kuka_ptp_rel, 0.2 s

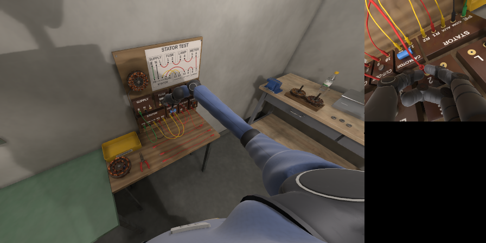R joints 39 32 -31 98 -62 -54 28, 954 -205 288, 68 14 -72, 19 92 35, 0, tips 0 -14 171, 15 6 172, -15 -25 120. Torso joints 933. Base. Head -20 45. Camera 134 -34 931, 66 -23 -72, -34 -94 0

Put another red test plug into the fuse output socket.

PTP_REL {A1 0.48, A2 -0.38, A3 -0.21, A4 -0.86, A5 0.35, A6 0.06, A7 -0.53}
